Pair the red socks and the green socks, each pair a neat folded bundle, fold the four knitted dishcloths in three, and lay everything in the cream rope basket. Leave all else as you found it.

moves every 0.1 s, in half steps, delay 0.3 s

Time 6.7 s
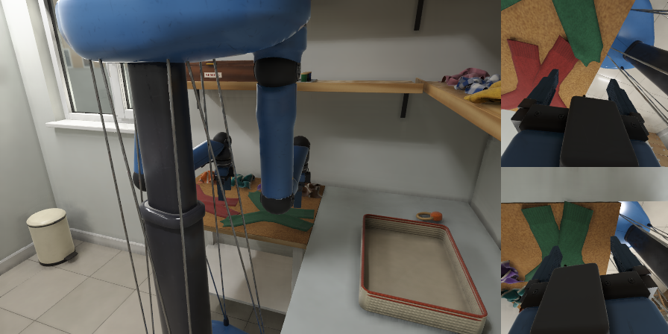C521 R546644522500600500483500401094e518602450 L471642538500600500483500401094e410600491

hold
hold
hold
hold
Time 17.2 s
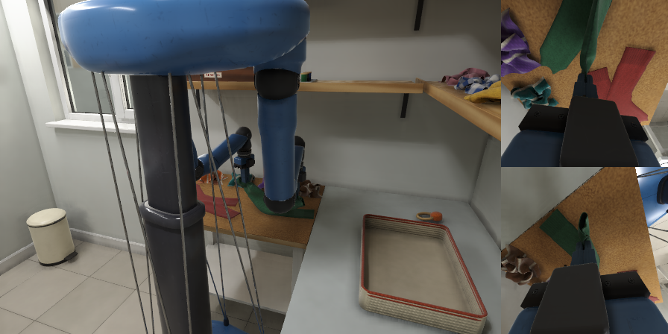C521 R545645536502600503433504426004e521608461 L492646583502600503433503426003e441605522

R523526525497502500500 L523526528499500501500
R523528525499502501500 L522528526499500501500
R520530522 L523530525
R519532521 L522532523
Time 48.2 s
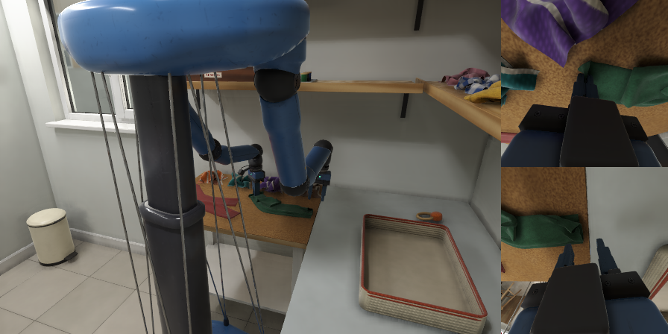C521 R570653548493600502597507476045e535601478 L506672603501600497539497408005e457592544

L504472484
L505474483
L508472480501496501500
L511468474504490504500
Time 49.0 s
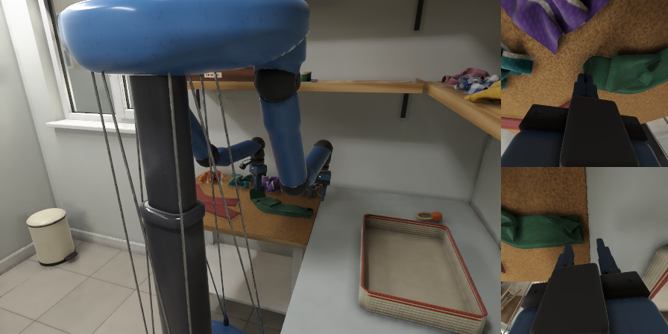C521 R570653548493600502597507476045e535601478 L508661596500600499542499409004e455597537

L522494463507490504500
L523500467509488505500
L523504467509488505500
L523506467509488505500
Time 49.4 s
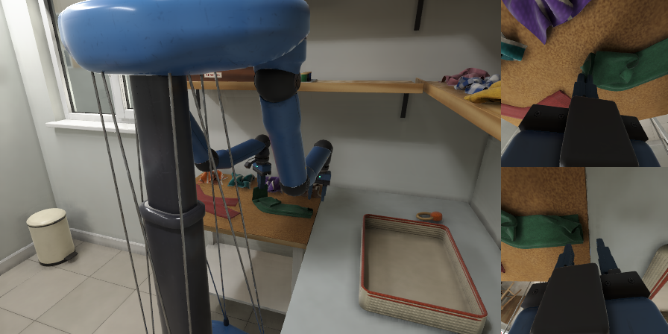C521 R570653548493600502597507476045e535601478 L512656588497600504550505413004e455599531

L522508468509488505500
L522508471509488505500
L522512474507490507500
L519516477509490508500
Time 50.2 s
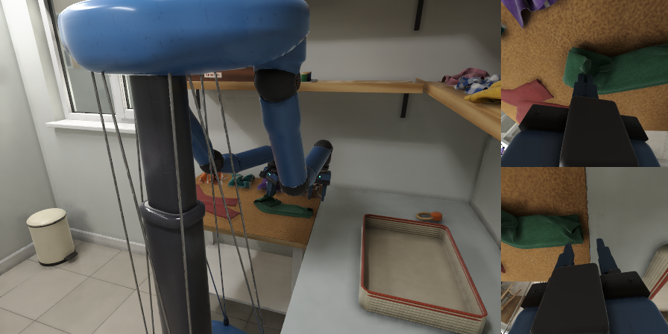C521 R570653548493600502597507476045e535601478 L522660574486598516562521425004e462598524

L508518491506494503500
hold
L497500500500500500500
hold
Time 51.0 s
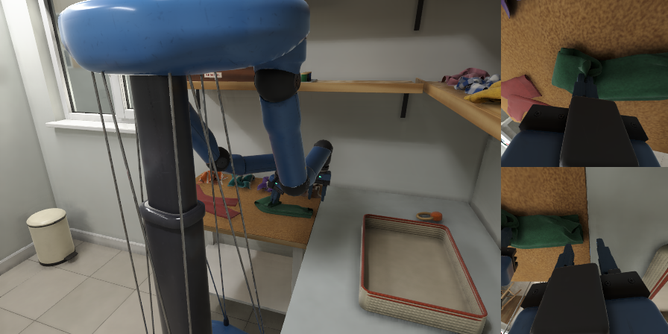C521 R570653548493600502597507476045e535601478 L526666570479595522566531431004e467596523

L506504494501500501512
L505502491
L510502490
L514502485
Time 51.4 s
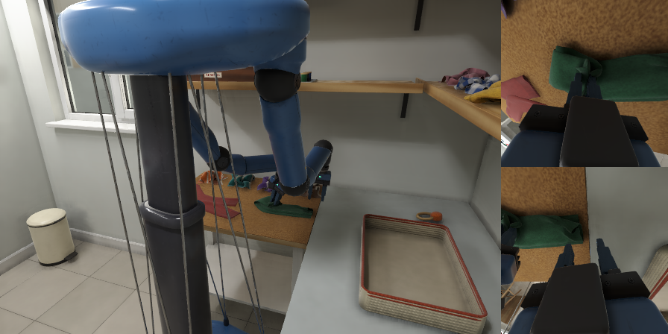C521 R570653548493600502597507476045e535601478 L527667570479595522566531431018e468595523

L515502484
L515502484
L515502484
L514500485
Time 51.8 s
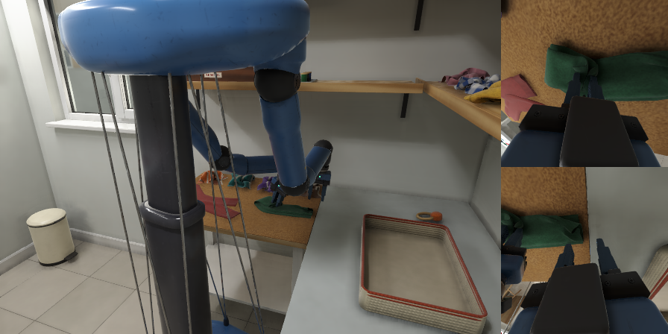C521 R570653548493600502597507476045e535601478 L529668567478595523566532431019e470594523

L512498487499500499503
L510496490
L507490493500500500505
L506482494
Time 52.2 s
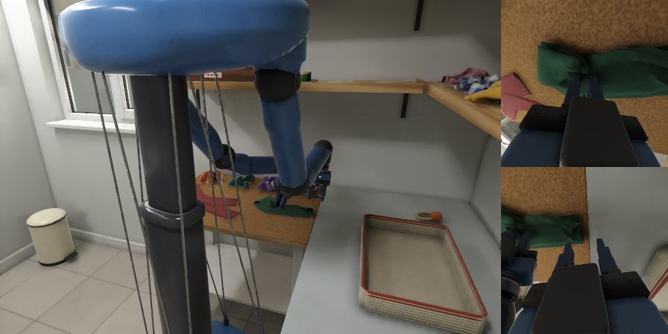C521 R570653548493600502597507476045e535601478 L532669564478595523566532431019e473593522

L503478494500500500504
L496474499497506497500
L489472503491512495504
L480470509490514493500
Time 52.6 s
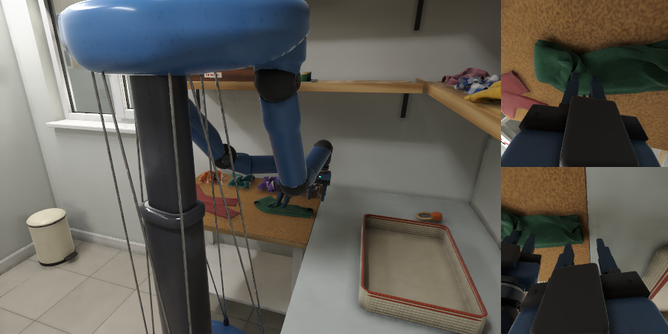C521 R570653548493600502597507476045e535601478 L534666562478595522566531431024e474592521

L472468512490514493504
L466468512491514495500
L462470514491514495504
R500500500 L462474514490514493500
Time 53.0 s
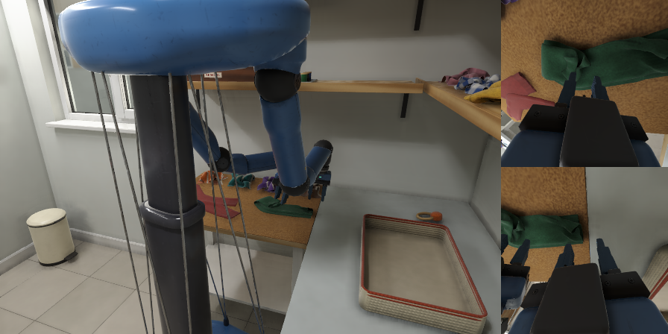C521 R570653548493600502597507476045e535601478 L532660563483597519562525425032e468596521

R500502500501500501503 L461478512491516495503
R499504499500500503500 L459484511493516496500
R499506499500500503500 L461488510494518497504
R497506500 L459488511496518499500
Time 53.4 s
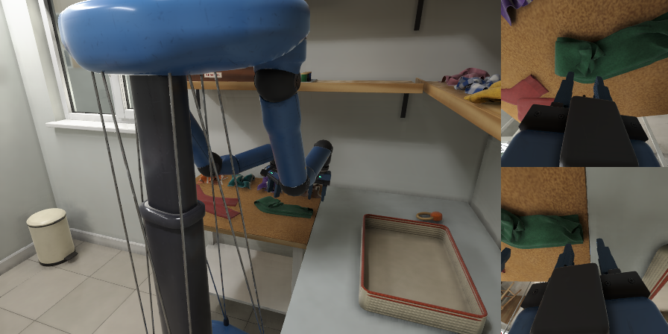C521 R570653548493600502597507476045e535601478 L524653566490599513554516417040e459600520

R497508500500500503500 L455488510493518499503
R494510500502500504500 L452490510493518499500
R494512500 L451490511496518499503
R496514499501500501500 L449492510496518499500
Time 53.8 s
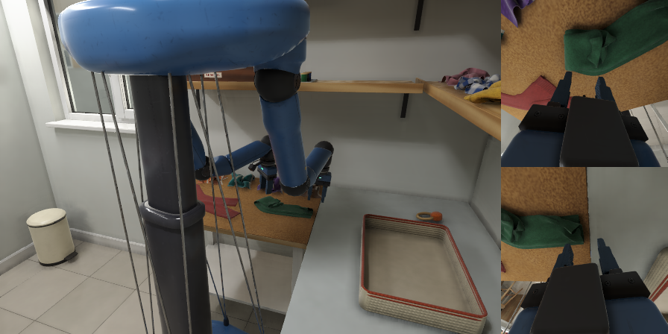C521 R570655548491600502597509476048e535601478 L515650568495599510542511410047e451603520

R496514499500500503500 L448494511493518499504
R496514499500500503500 L445494511493518499500
R497514500501500501503 L442494511496518499503
R494516500501500501500 L439496511496520499500
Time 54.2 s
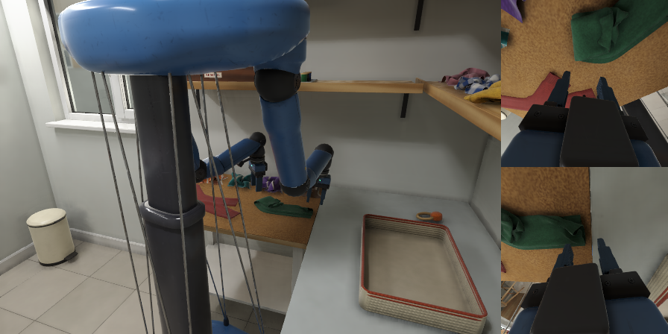C521 R569657548489599503596511476048e535602477 L504648571497600506529506405053e444605518

R494514500500500503500 L442498509494518500500
L465498505497510500500
L489500503
hold
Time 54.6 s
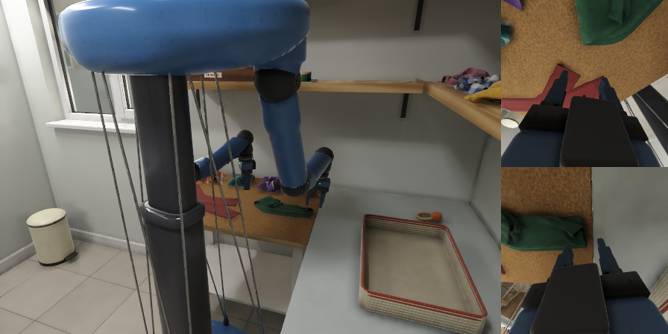C521 R568661548487599503596513476048e535602477 L491647573500600502515502401060e438607516

hold
hold
hold
R489518506500500497500 L473498496500502500500
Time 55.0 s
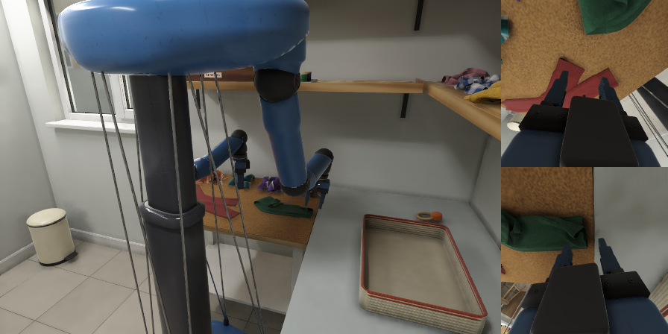C521 R568662548486599503596514476051e535601477 L487647574500600500510500401060e436607515

R478534512498500493500 L447498491500504500500
R478534512497500492500 L438500490500506500500
R486528509500500492500 L439500492500506500503
R493524504 L442500492500506500500
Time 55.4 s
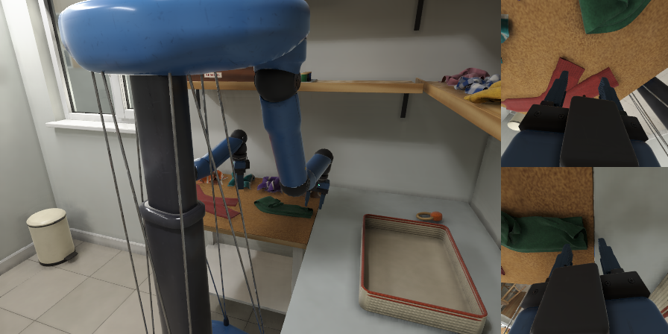C521 R567663549487599503596513476051e535602477 L484647574500600500510500400060e435608514

R497522500 L442500492499504501500
R500516500500500500500 L440500490499504501500
R500510500500500500493 L440500490500506500500
R497504500500500500500 L440498493500506500500
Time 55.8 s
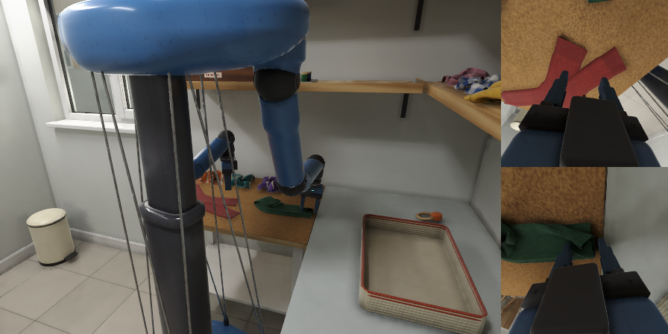C521 R563670551492600502597508476051e533602478 L471647572500600500505500400060e428609507

R496504502501500501487 L440500493501506501500
R493504502500500503500 L440500493500504503500
R492504503500500503480 L442500492499504501503
R493504502500500503500 L442500492500506500500
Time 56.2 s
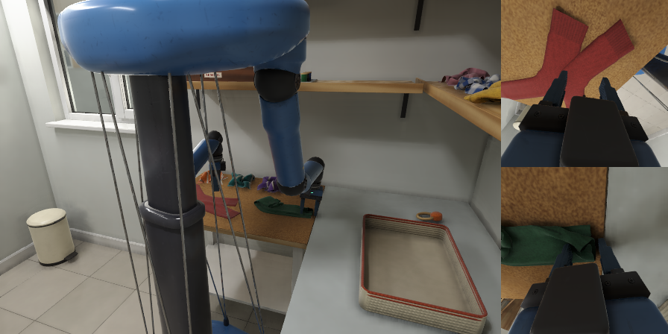C521 R563672551493600502597508476052e533601479 L458647570500600500501500400063e424609501

R494504500502500504493 L440500493500506500504
R493504499502500504500 L440500493501504501500
R493504499500500506494 L442498492500504503500
R493504499500500506500 L440498490499506501500
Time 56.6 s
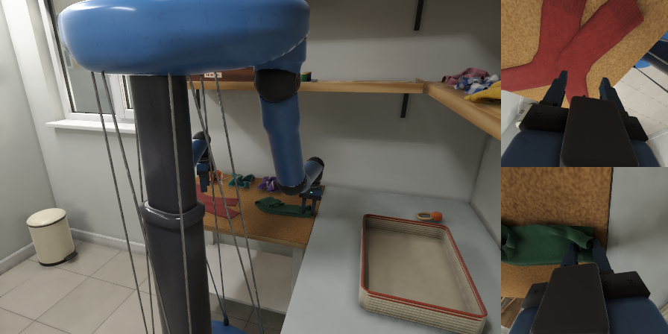C521 R562672551491600502597509476032e533601479 L444647568500600500497500400065e423608494

R494504500502500507494 L440500493500506500500
R493504502503500508500 L440500493501504501500
R494504500502500510493 L442500492500504503503
R493504499502500513493 L453500494499504501500
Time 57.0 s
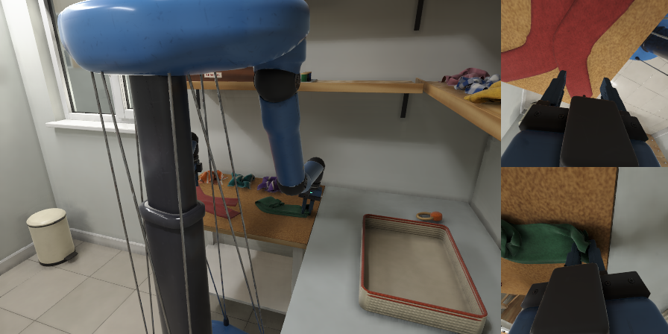C521 R561672551487599504596513476019e533601479 L431646566500600500493500400067e424608490

R494506497503500514500 L477500498
R496506499502500510500
hold
hold
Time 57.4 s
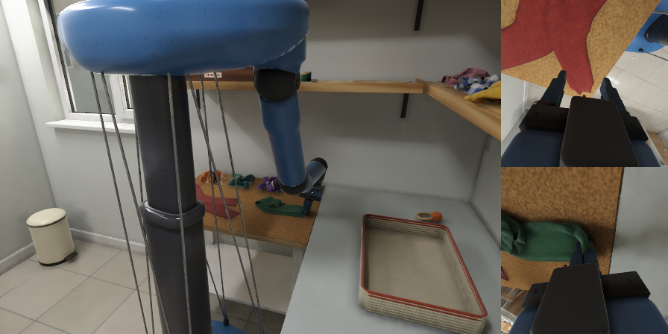C521 R560672552480598506595521476007e535601479 L419647565500600500490500401067e427608488

hold
hold
hold
R496492499499502499500
R493478499499504499500
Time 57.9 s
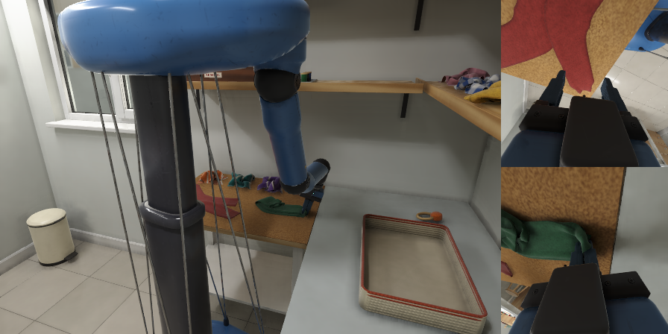C521 R559672552476597507594525476007e535601479 L418647565500600500490500401070e427608488

R490470502500504497500
R489468503498504496500
R486468503498504496500
R483468506498506496500
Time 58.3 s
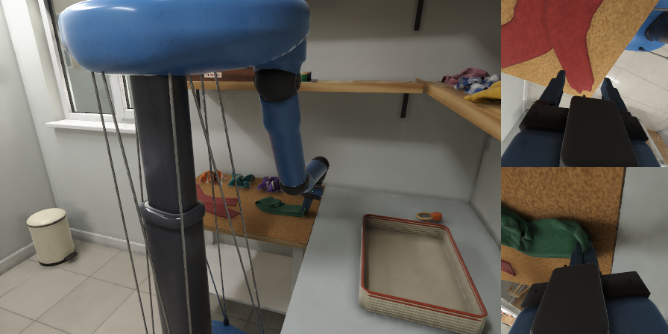C521 R559669552477597507594524475007e535601479 L418647565500600500490500401070e427608488

R480468506497508494500
R476466508497512492500
R471466511496514490500
R466466515494514489500
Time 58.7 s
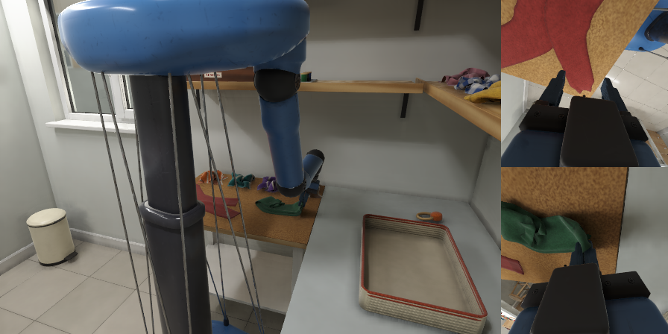C521 R555662553481598506593520470007e532602477 L418647565500600500490500401070e427608488

R465470516495512487500
R464478515497514489500
R462488517494516489500
R464492518491516489500
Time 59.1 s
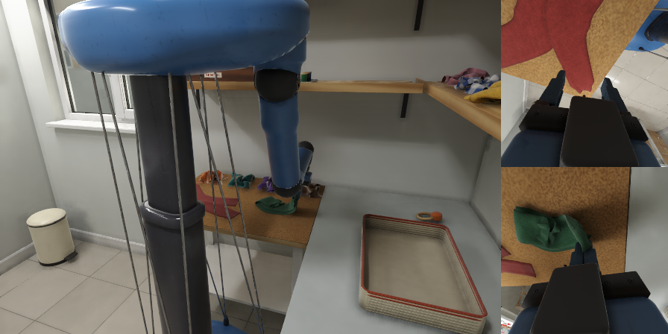C521 R548655556490599504591511461007e529602478 L418647565500600500490500401070e427608488

R465496519491518489500
R464496521493518487500
R462496522493518487500
R465498522494516489500
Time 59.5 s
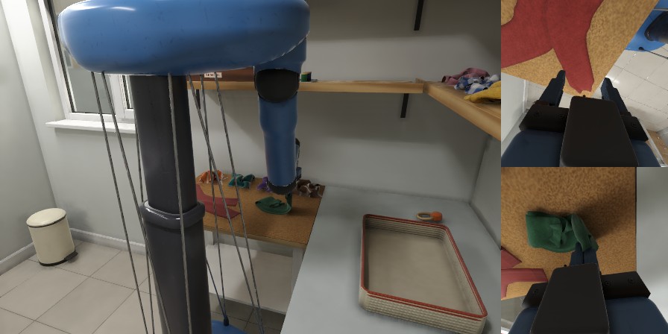C521 R540652559499600500586501449007e525602481 L418647565500600500490500401070e427608488

R478500512496510493500
hold
hold
hold
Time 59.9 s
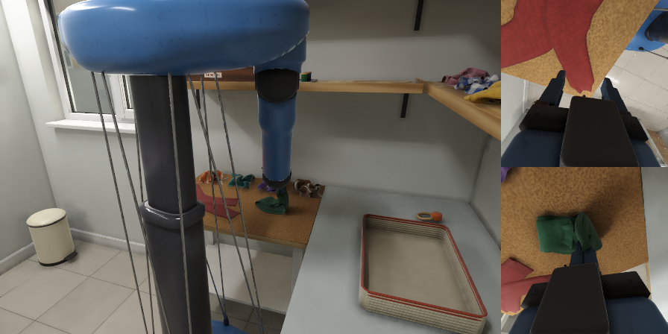C521 R533652564508600494579490439007e521599487 L418647565500600500490500401070e427608488

hold
hold
R489506509497504497500
R479512516494510494500
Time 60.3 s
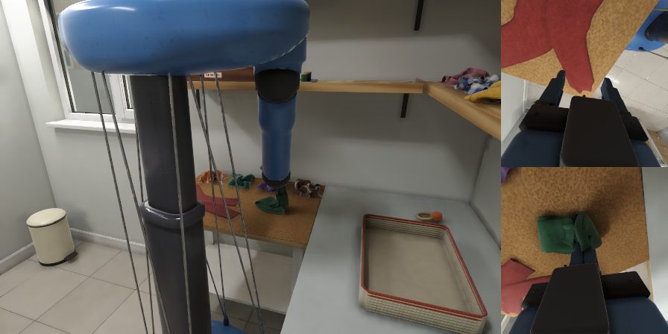C521 R533652564508599494578490439007e521598488 L418647565500600500490500401070e427608488

R475512520496510493500
R478514518496510493500
R481516515493510493500
R483516515493510493500
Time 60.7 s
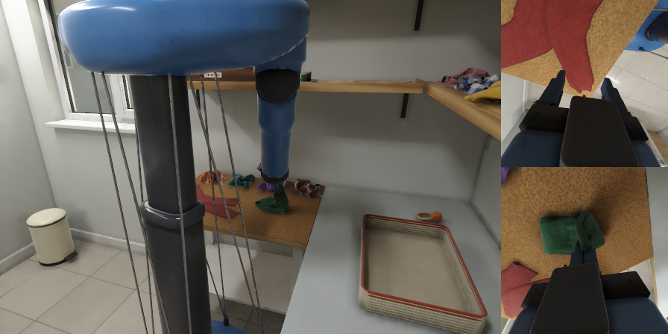C521 R530653566510599491575486435007e520597491 L418647565500600500490500401070e427608488

R483518515497508494500
R485520513497506494500
R488522513496506496500
R489524512496504496500
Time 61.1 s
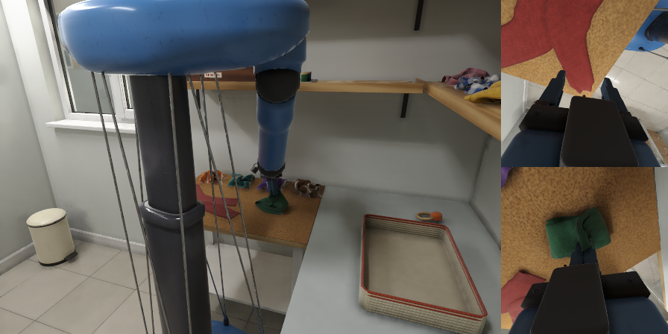C521 R525657570515598485569479431007e517592498 L418647565500600500490500401070e427608488

R492522509497504497500
R493516507497504497504
R494510506
R496506504500500500515
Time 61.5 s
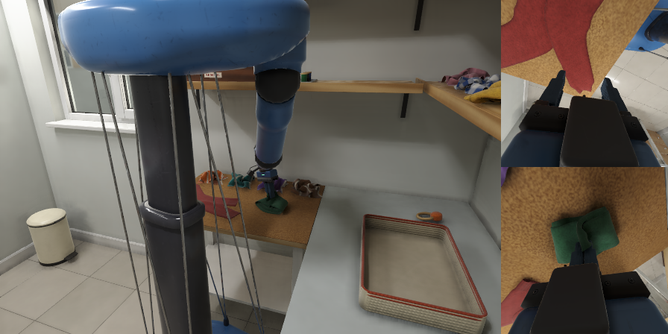C521 R523662573518597481566474429007e515587505 L418647565500600500490500401070e427608488

R496504502500500500500
R497502503
R494500506503500503500
R492500509506500506500
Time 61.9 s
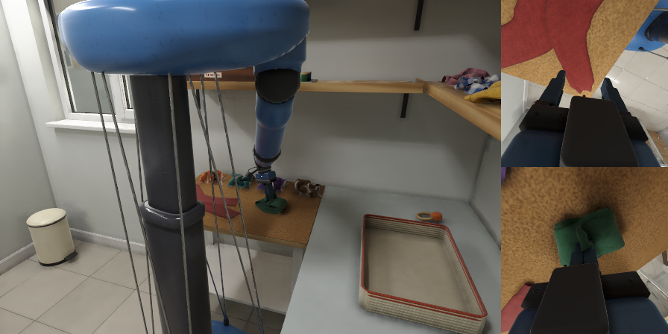C521 R522665574518596480565473429011e514583510 L418647565500600500490500401070e427608488

R490502510507500507500
R488502513507500507500
R486502515506500506500
R485500516506500506503
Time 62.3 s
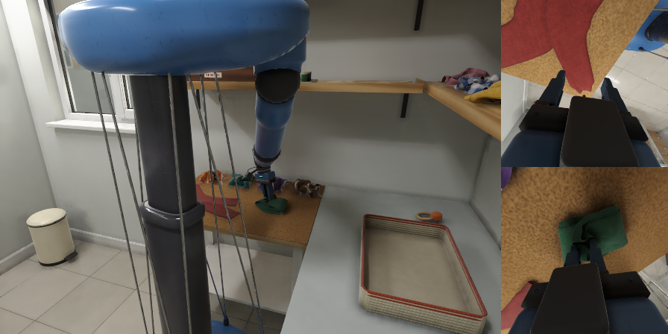C521 R520665575516597482565476428022e514583510 L418647565500600500490500401070e427608488

R488498516507500507500
R490498513509500505505
R493494507509500505500
R494490503507500507505
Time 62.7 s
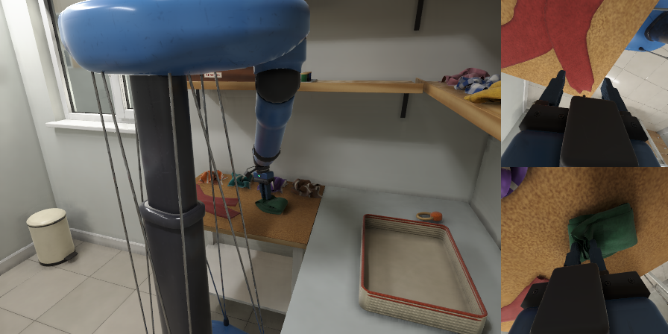C521 R518665578512598486566482427022e514582510 L418647565500600500490500401070e427608488

R497484503506500506500
R499478504506502506508
R500478500504504504500
R500478497503508503508
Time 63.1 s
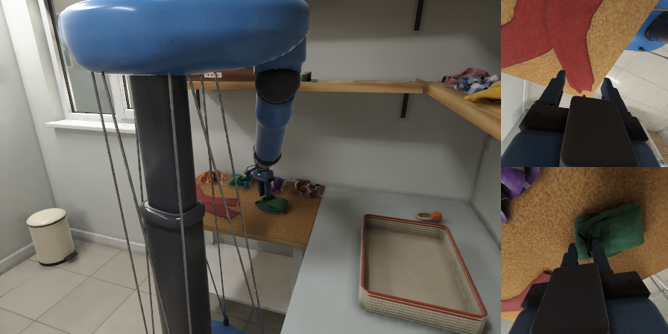C521 R516664580507600493567490426030e515585507 L418647565500600500490500401070e427608488

R501478496503510503500
R503478494503510503508
R504478493503510503500
R503476491503510503508
